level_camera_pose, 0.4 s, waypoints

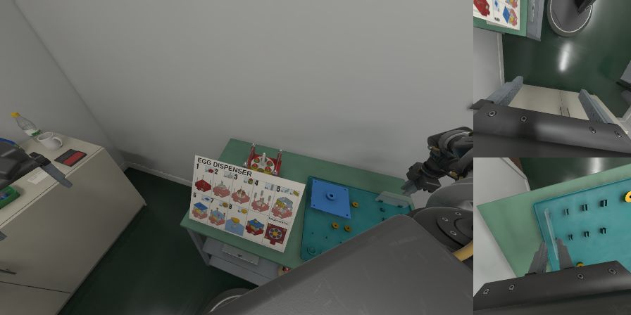R 725 635 404, 0 100 0, -34 0 -94, 20. L -403 315 166, 0 100 0, -39 0 -92, 110. Base. Camera 754, 0 73 69, 100 0 0
R681659351500600500466500406020 L399579291500600500461500408110 B500500500

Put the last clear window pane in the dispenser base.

R681673351499600500466500406020
